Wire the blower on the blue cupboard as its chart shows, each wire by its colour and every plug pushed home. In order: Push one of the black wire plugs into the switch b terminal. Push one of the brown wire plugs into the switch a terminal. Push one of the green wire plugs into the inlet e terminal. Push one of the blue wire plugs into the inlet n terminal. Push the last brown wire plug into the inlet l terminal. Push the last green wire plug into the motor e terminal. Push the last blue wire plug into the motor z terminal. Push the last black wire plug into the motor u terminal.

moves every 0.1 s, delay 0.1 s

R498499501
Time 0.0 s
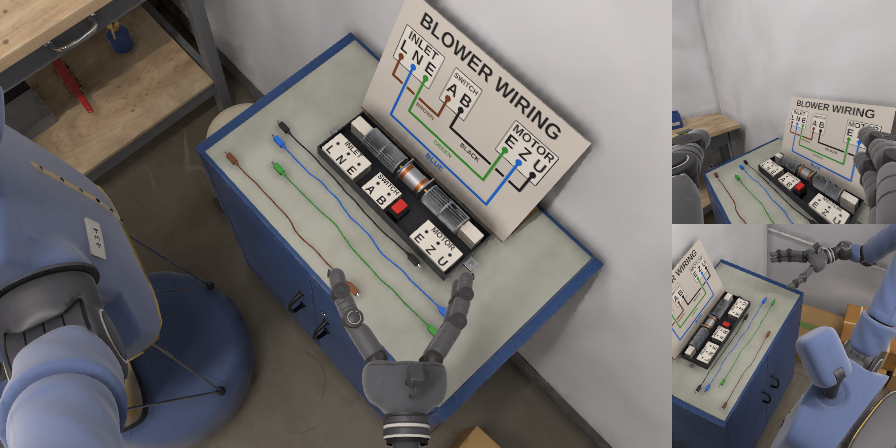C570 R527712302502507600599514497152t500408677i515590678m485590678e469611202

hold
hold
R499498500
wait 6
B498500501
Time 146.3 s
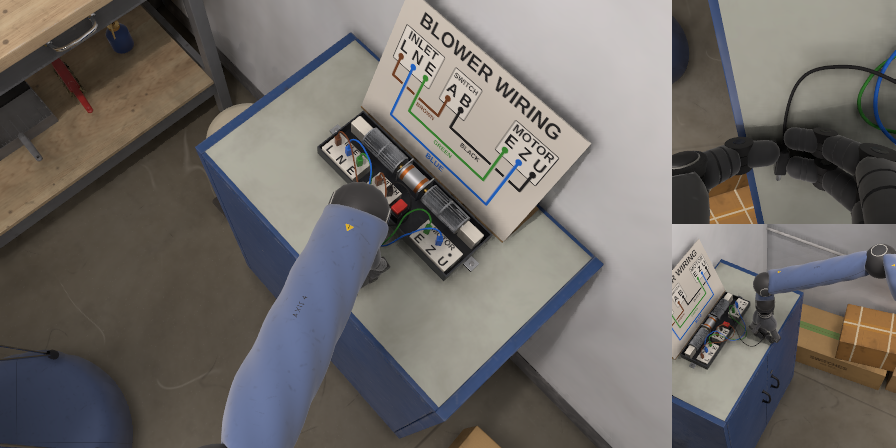C570 R512794327500600500587500549005t500484658i515509660m485513660e471668234

R506467498507503504500
R511465498512505506500
R516467498515506508500
R521474497518508510500t500504498i500496498m500496498e497499470
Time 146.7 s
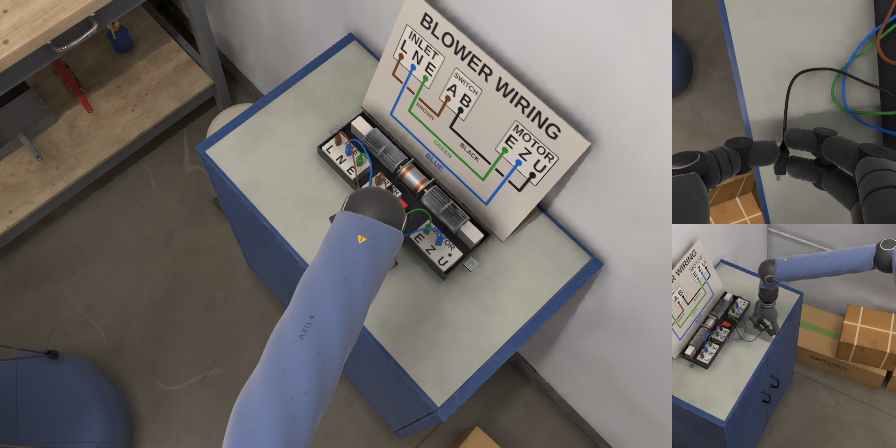C570 R515782327496599510589499545005t500484658i515509660m485513660e472665225

R524481498521510510500e496502468
R527489497524511509500t500505498m500495498
R528494497525512508500i500496498
R530496496526513507500
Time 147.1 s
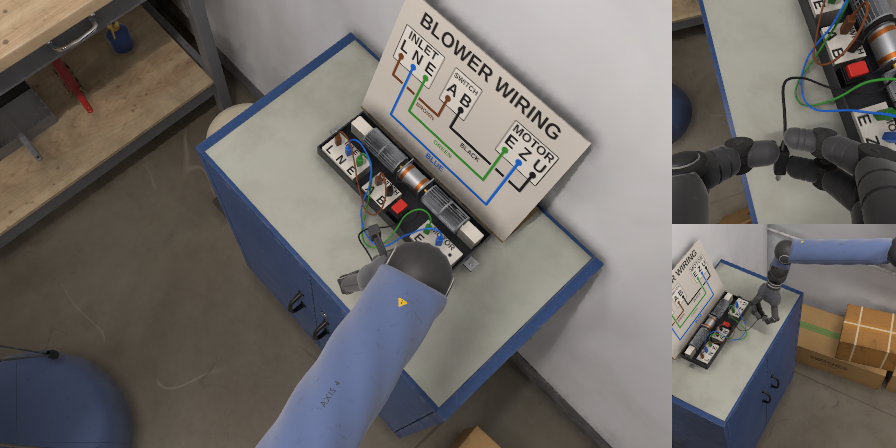C570 R525774327486591538594500533004t500484658i515509660m485513660e470665211

R529496497526514505500
R527496498525514502500e488519467
R524496500524514500500e488519471
R521496502523514499500
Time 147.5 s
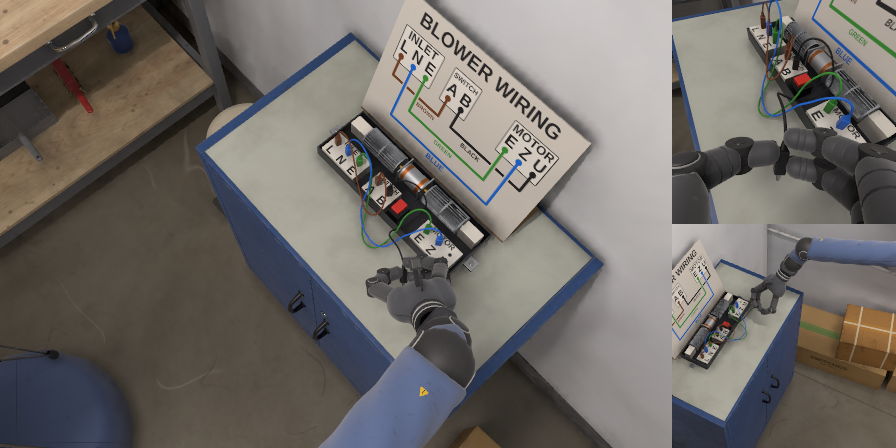C570 R537772326490572568599499515004t500484658i515509660m485513660e465671197

R519497504522514499500
R519497505522513498500
R519497506522513496500
R518497507522514495500
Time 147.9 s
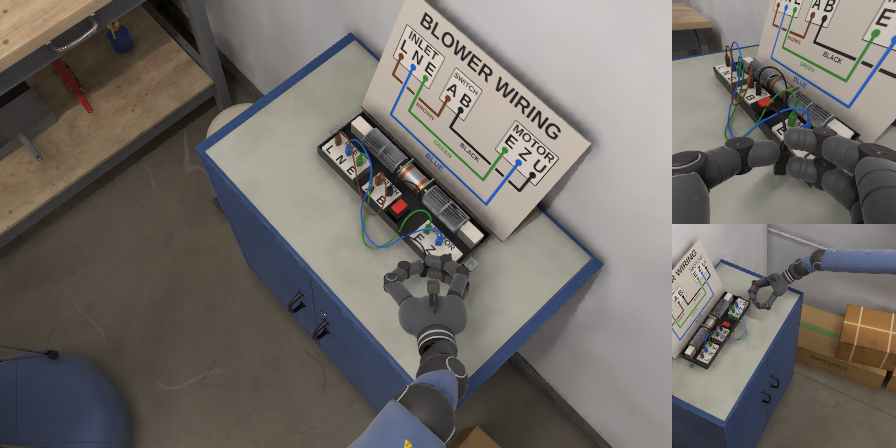C570 R547770328505549587600496497004t500484658i515509660m485513660e460680189

R517498508523514495500
R516499508524514495500
R514504509522512494500
R511508510518510495500
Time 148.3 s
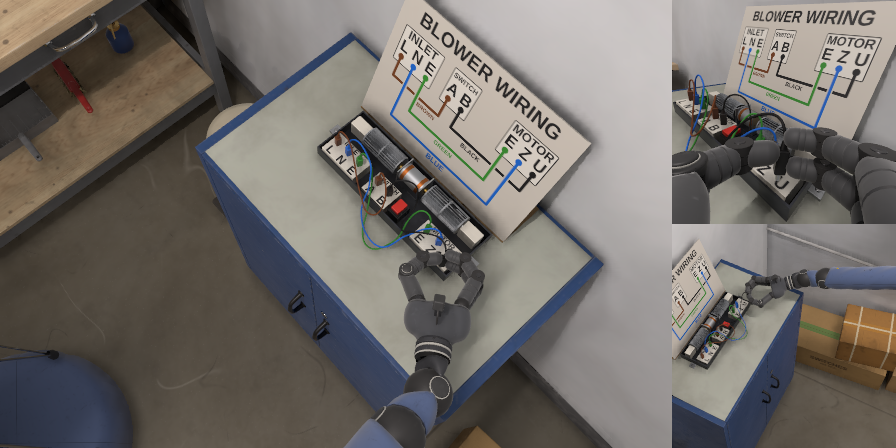C570 R556769332524521595597493477004t500484658i515509660m485513660e455696189

R506513511514508496500e482554530
R503515510510506497500e482549529
R501514507507504498500
R500508504504503498500t500504498m500496498
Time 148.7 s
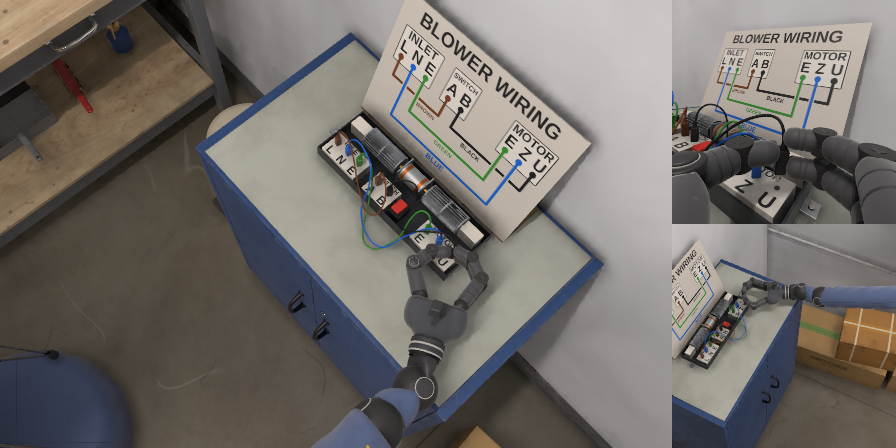C570 R560773335534501594594493466004t500484658i515509660m485513660e449714198

R498504502502502499500
R498500501t500503499i500497499m500497499
hold
hold
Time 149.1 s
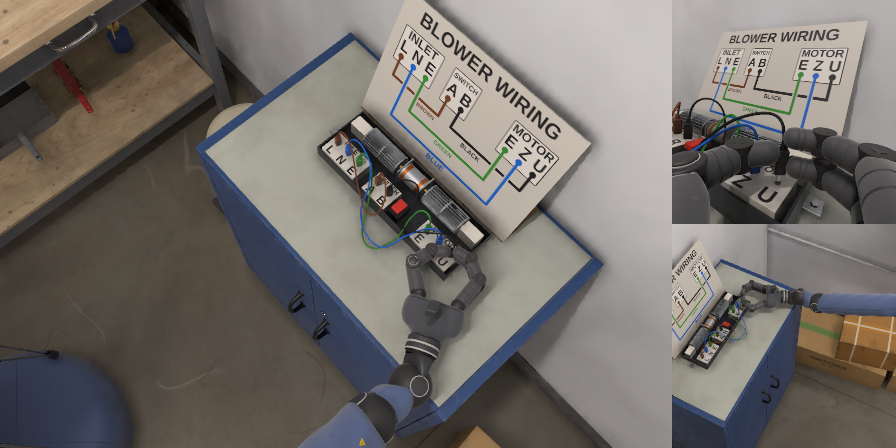C570 R561776336536497593593493464004t500484658i515509660m485513660e446719201

hold
hold
R499497500
hold
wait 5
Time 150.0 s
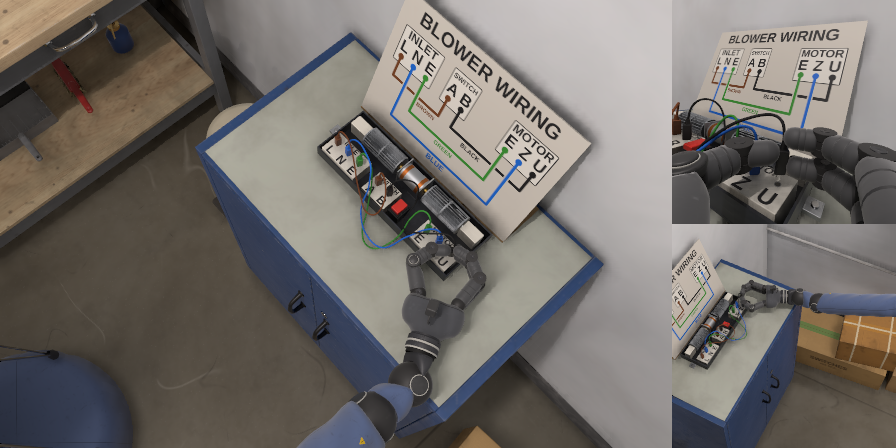C570 R561775337536497593593493464004t500484658i515509660m485513661e447720201

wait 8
R499499502499500497500
R499501503499500496500
R498503503499500497500
R498503501
R499502499500500499500
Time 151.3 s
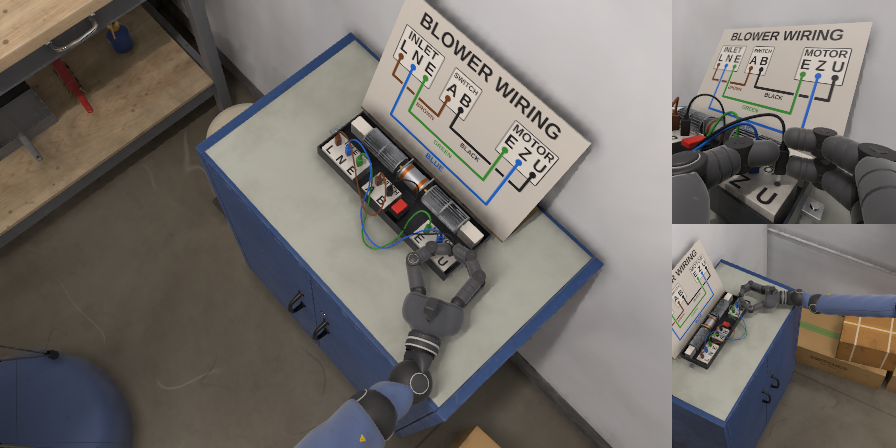C570 R561777338536497593593490464004t500484658i515509660m485513661e447720203

R499501499
hold
hold
hold
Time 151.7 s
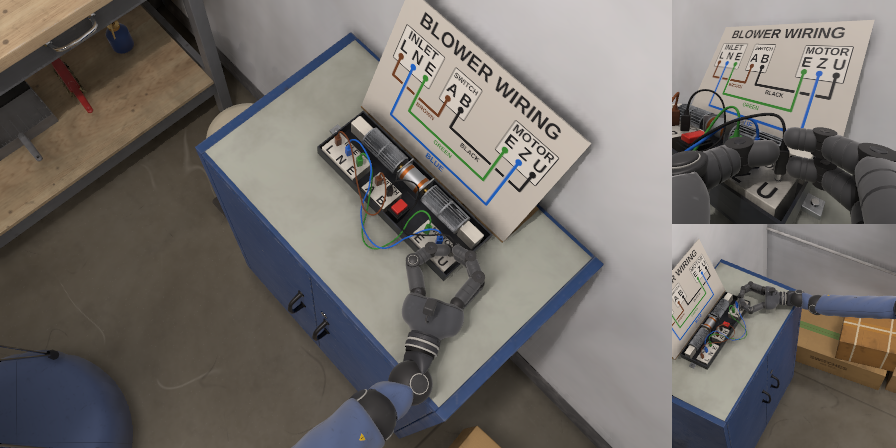C570 R561778338536496593593489464004t500484659i515509660m485513661e446721204

hold
Rt500505498i500496498m500495498
Ri500495498
Rm500495497
hold
Rt500505497i500495497
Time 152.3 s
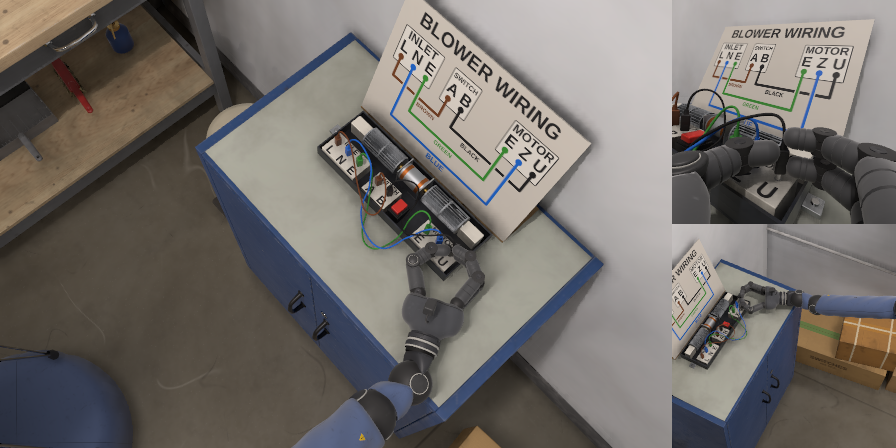C570 R561778338536496593593489464004t500484659i515509661m485513661e446721204

hold
hold
hold
hold
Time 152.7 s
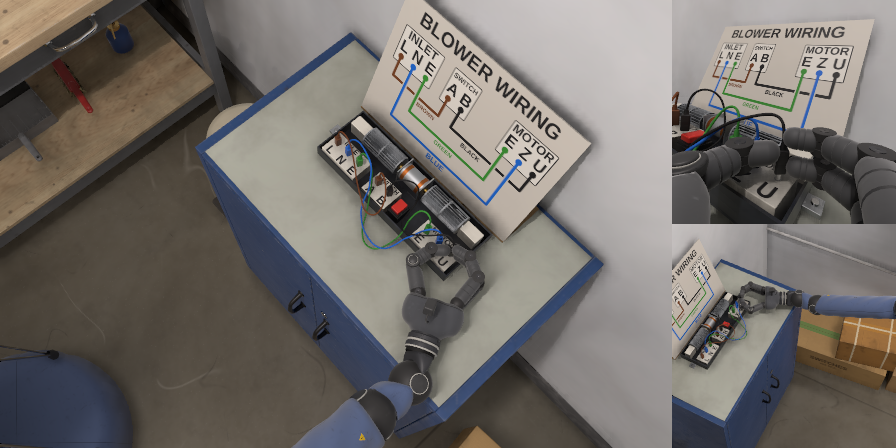C570 R561778338536496593593489464004t500484658i515508660m485513661e446721204

hold
R498501499t500507497i500494497m500494497
R498504499t500511494i500491495m500490495
R498507499t500514492i500488493m500487493
R498509500
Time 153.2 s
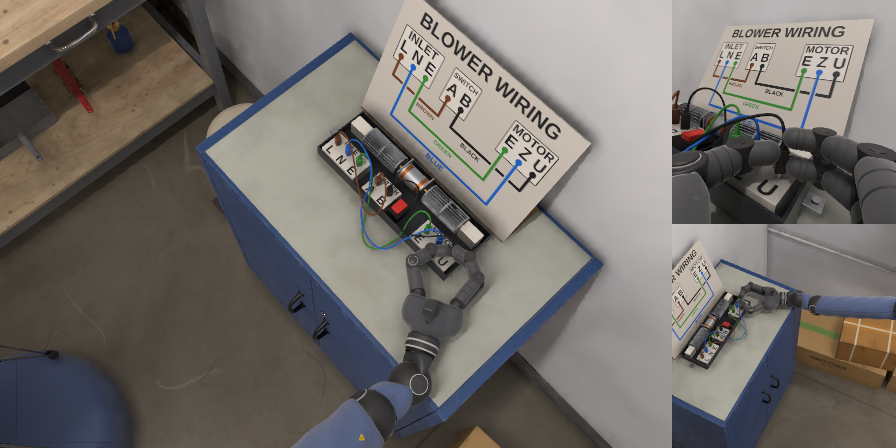C570 R561779338536496593592489464003t500485658i515508660m485513661e446722205

R498510500t500514492
R498511500
R498508499
hold
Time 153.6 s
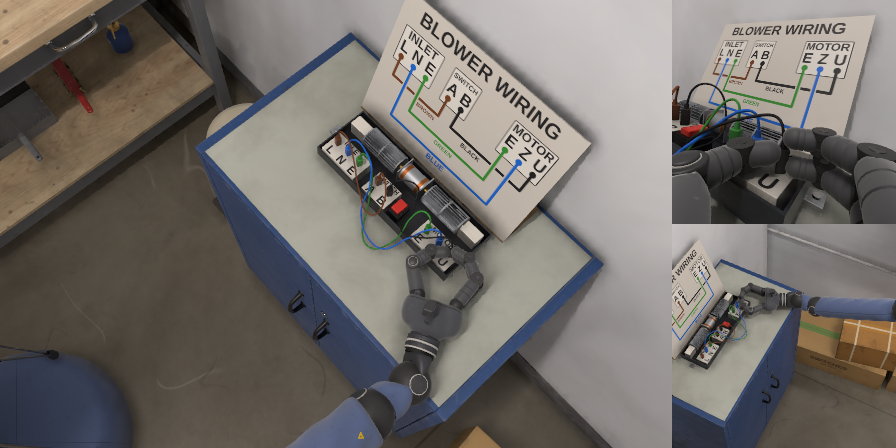C570 R561780338536496593592489464002t500485658i515508660m485512661e446723207

hold
R498506499t500513493m500488494
R498504499t500509495i500491496m500491496
R498501499t500507497i500493497m500493497
R498498499t500505497i500495497m500494497
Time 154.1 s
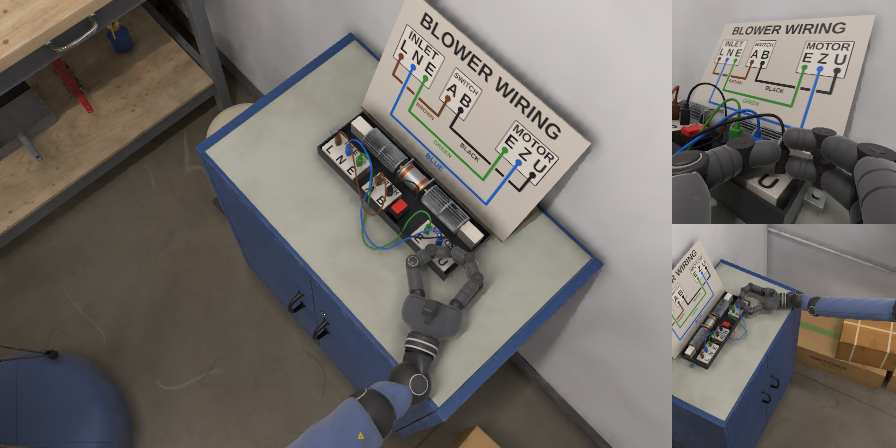C570 R561780338536496593592489464002t500485658i515508660m485512661e446723207

R498496500t500504498i500495498m500495497
R498495500i500496498m500496498
Rt500504499
Rt500503499i500497499m500497498
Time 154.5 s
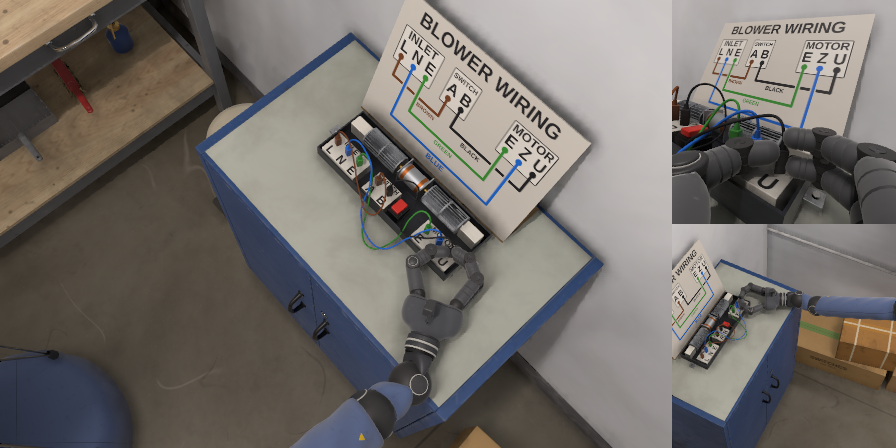C570 R561780338536497593593489464004t500484659i515508661m485513661e446722205

hold
hold
Rt500501499i500499499m500499499
Rt500494500i500508499m500506499
Rt500487501i500517499m500514499
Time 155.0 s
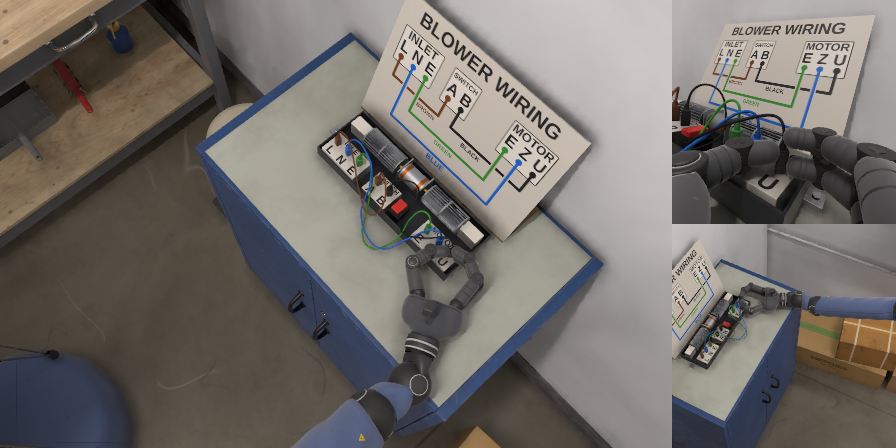C570 R561780338536496593593489464004t500484659i515509661m485513661e446722205

Rt500485500i500520499m500514499
Ri500516500m500513500
hold
hold
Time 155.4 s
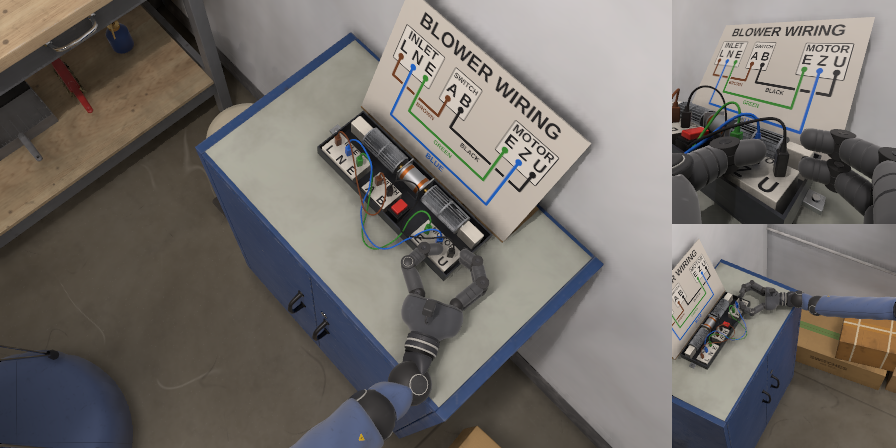C570 R561779338536496593593489464034t500470659i515527660m485527660e446722205

hold
hold
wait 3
R498497499
R497497497
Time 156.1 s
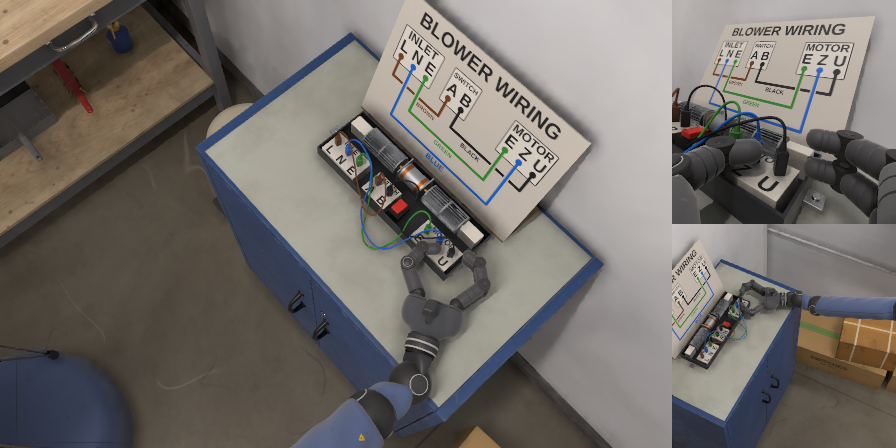C570 R561779338536496593593489464040t500468659i515530660m485531660e446722205

R496494493
R495491489500501499500
R493486485500502498500
R489481482500504498500e498491475
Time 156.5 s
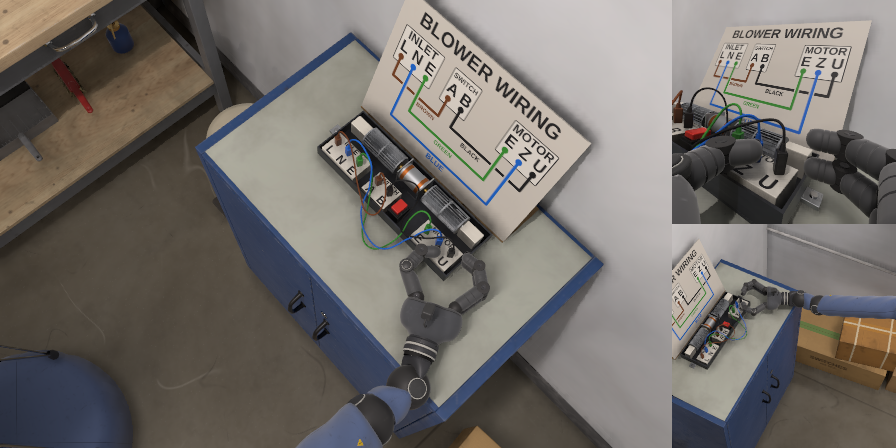C570 R560778335537496593592488463040t500468659i515530660m485531660e445721201

R484477481501507497500e496489470
R477477482501511496500
R468481484500514496500
R460486486500517498500
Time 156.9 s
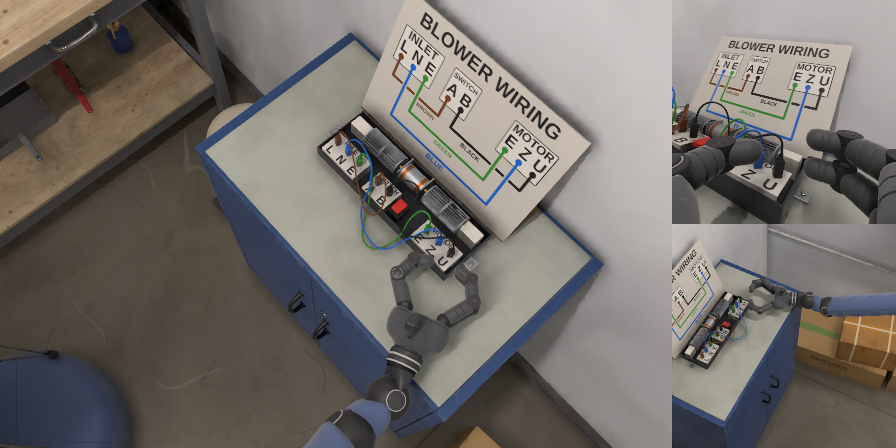C570 R554770328546495589587485454040t500468659i515530660m485531660e443715187

R454489488500518503500
R452491489499517509500e491491473
R457490490498514513500e497484477
R462492492497512515500e500482481
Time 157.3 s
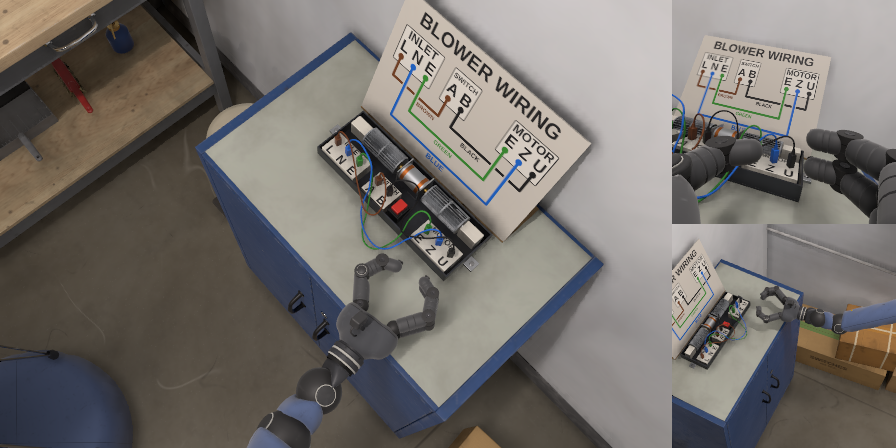C570 R537766322566499575574488434040t500468659i515530660m485531660e438711172

R472494495497509513500e501485488
R482495497498506510500
R490497499499503506500
R495498500499501503500
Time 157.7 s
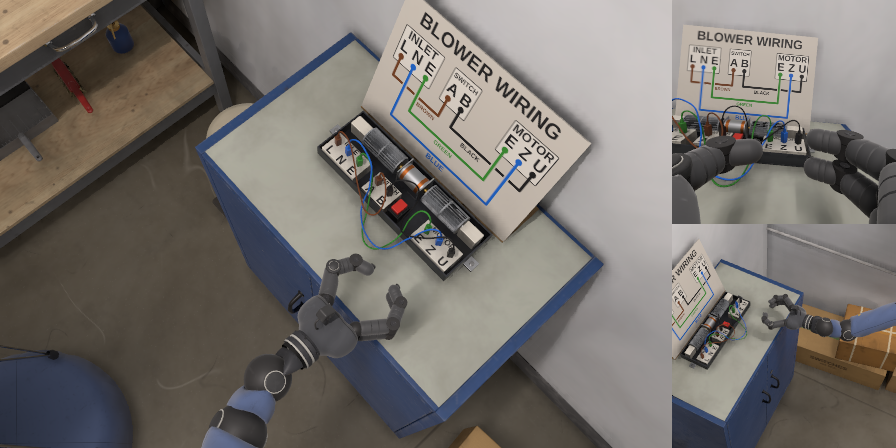C570 R526764319575515565566498425040t500468659i515530660m485531660e439704166

R498498500
R499498500500500500500
hold
R498498500
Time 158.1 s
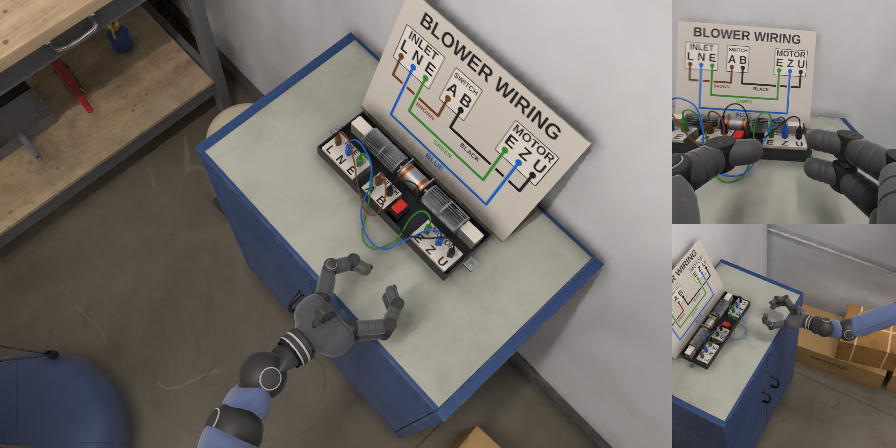C570 R525764319575517564565500424040t500468659i515530660m485531660e439704166

hold
hold
hold
hold
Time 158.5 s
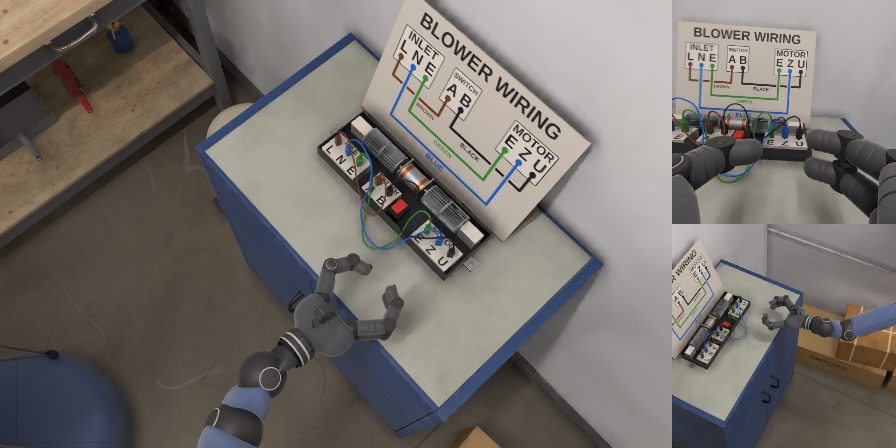C570 R525764319575517564565500424040t500468659i515530660m485531660e439704166

hold
hold
hold
